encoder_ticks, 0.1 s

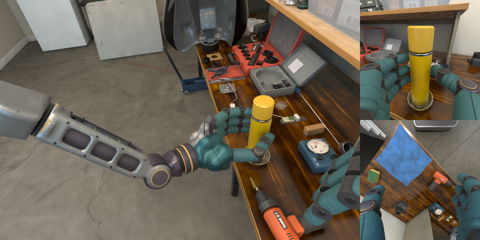R joints -5 36 -1 96 -25 52 -70, 709 -190 349, 0 0 -100, 0 100 0, 202, tips 0 -119 232, 37 116 235, 0 116 235, -37 116 235. L joints 38 84 26 81 -60 -48 71, 977 148 145, 91 -40 -8, -40 -92 0, 60, tips 0 45 232, 37 -42 235, 0 -42 235, -37 -42 235. Torso joints 232. Camera 443 -58 689, 53 54 -66, 64 -76 -11
1997,2459,2034,3138,1765,2638,1247,202,0,-119,232,37,116,235,0,116,235,-37,116,235,2484,3006,2347,2966,1367,1506,2853,60,0,45,232,37,-42,235,0,-42,235,-37,-42,235,232

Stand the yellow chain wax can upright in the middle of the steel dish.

1996,2459,2034,3139,1765,2638,1247,202,0,-119,232,37,116,235,0,116,235,-37,116,235,2499,2993,2343,2997,1366,1493,2842,87,0,62,232,37,-58,235,0,-58,235,-37,-58,235,232
